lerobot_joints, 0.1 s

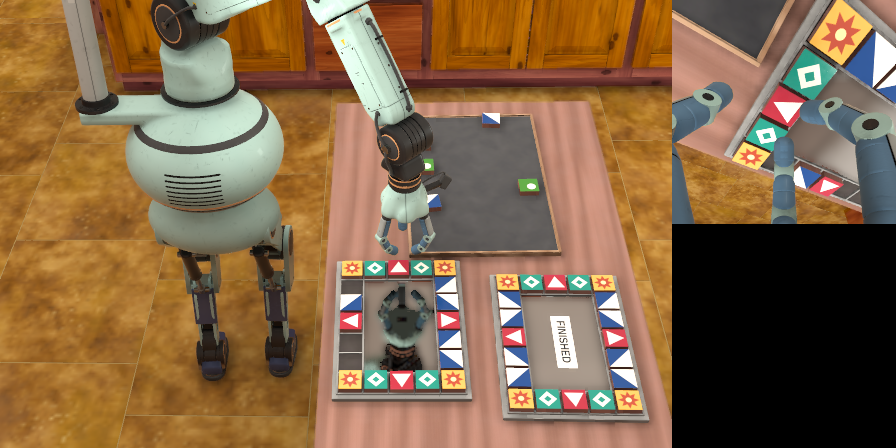R joints 130 55 91 9 38 41, -396 -423 838, -2 -1 -100, -100 -4 2, 50, tips 0 -53 147, 20 12 147, -20 12 146. Torso joints 277. Base. Camera -1670 -380 2104, 72 5 -69, 3 -100 -4
{"j1.pos": 130.3, "j2.pos": 55.0, "j3.pos": 91.1, "j4.pos": 8.5, "j5.pos": 38.2, "j6.pos": 40.8, "grip.pos": 35, "thumb_x.pos": 0.0, "thumb_y.pos": -52.7, "thumb_z.pos": 146.8, "index_x.pos": 19.7, "index_y.pos": 11.7, "index_z.pos": 146.6, "middle_x.pos": -19.8, "middle_y.pos": 11.5, "middle_z.pos": 146.4, "t1.pos": 276.8, "forward.pos": 0.0, "left.pos": 0.0, "turn_left.pos": 0.0}

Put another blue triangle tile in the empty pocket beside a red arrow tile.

{"j1.pos": 125.7, "j2.pos": 51.9, "j3.pos": 94.6, "j4.pos": 9.2, "j5.pos": 37.5, "j6.pos": 43.3, "grip.pos": 35, "thumb_x.pos": 0.0, "thumb_y.pos": -52.9, "thumb_z.pos": 147.0, "index_x.pos": 19.6, "index_y.pos": 11.7, "index_z.pos": 146.7, "middle_x.pos": -19.7, "middle_y.pos": 11.5, "middle_z.pos": 146.4, "t1.pos": 276.8, "forward.pos": 0.0, "left.pos": 0.0, "turn_left.pos": 0.0}
